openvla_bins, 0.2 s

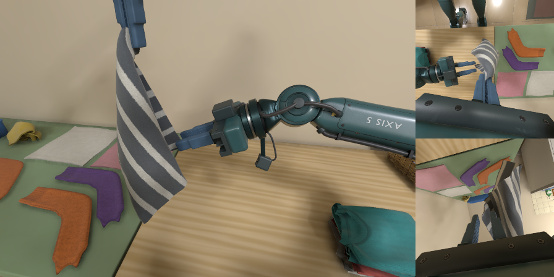R -44 3 387, -91 26 33, -15 53 -84, 24. L -101 -139 270, -1 85 52, -91 -23 36, 2. Base. Head 8 32. Camera 453, 0 -85 -53

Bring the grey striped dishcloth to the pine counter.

123 129 129 128 128 128 55 128 128 128 128 128 128 2 128 128 128 128 128
